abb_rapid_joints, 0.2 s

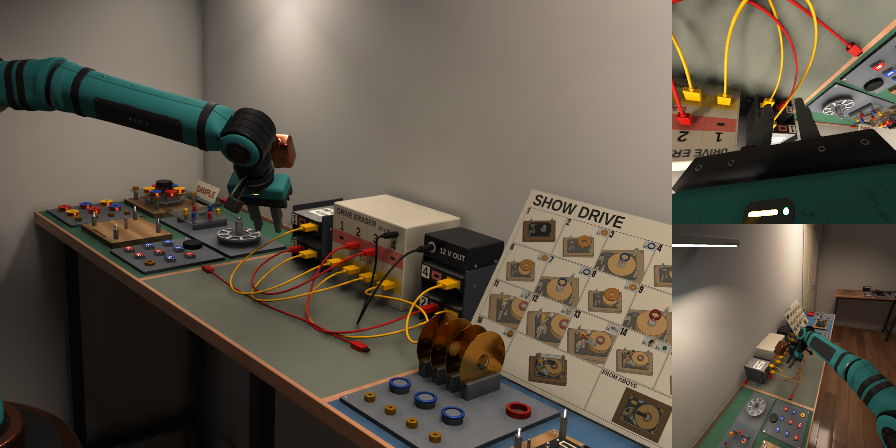R joints 65 5 96 32 80 -95, 437 -542 126, 48 20 -85, -39 92 -1, 30. Camera -761 -1619 576, 77 58 -27, 61 -79 3
MoveAbsJ [65.5,4.8,96.1,32.2,79.5,-95.0], vmax, fine, tool0;
g_MoveTo 30.3;

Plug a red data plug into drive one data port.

MoveAbsJ [64.7,4.1,97.4,30.2,84.7,-104.5], vmax, fine, tool0;
